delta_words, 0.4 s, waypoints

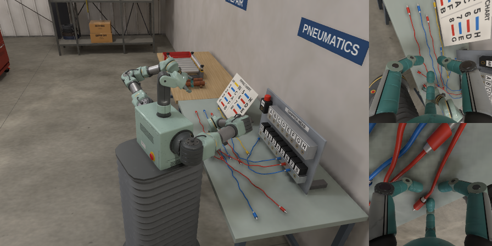R 204 1111 1430, -3 100 -2, -80 -4 -60, 32, tips 0 -24 133, 21 12 133, -21 12 133. L 61 783 1722, 53 79 32, 67 -62 41, 31, tips 0 24 147, 20 -12 147, -20 -11 146. Base. Camera 1112, 2 52 85, 100 -4 0

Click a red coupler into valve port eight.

R up 18 tipaway 0 close 1t500500500i500500500m500500500 L right 0 tipaway 0 open 1i500500500m500500500 B500500500
